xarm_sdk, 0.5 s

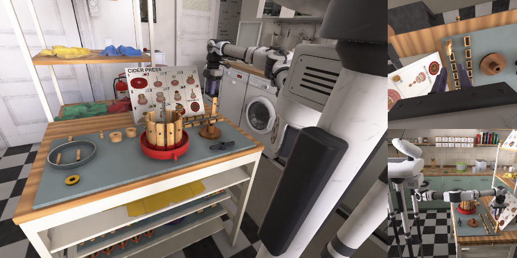R 885 -135 170, 0 1 -100, -99 -10 0, 27. Base. Camera 31 349 477, 79 -37 -49, -39 -92 5
arm.set_servo_cartesian([884.9, -135.1, 169.7, 180.0, 0.3, -84.3])
arm.set_gripper_position(207)
base.move(0.0, 0.0, 0.0)

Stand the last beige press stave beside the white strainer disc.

arm.set_servo_cartesian([891.4, -173.2, 152.3, 180.5, -0.2, -87.1])
base.move(-0.1, 0.0, 0.0)
